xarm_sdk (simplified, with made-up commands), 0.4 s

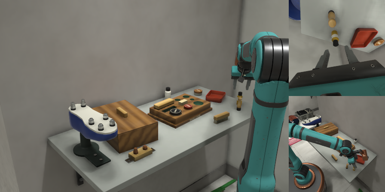R 538 -313 98, 37 -24 -90, 55 83 0, 50. Camera -588 658 640, 86 -34 -38, -38 -92 -2
arm.set_servo_cartesian([538.1, -312.9, 97.8, 180.0, 26.3, 146.4])
arm.set_gripper_position(384)

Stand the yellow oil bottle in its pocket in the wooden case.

arm.set_servo_cartesian([538.2, -313.0, 84.4, 179.9, 26.3, 146.4])
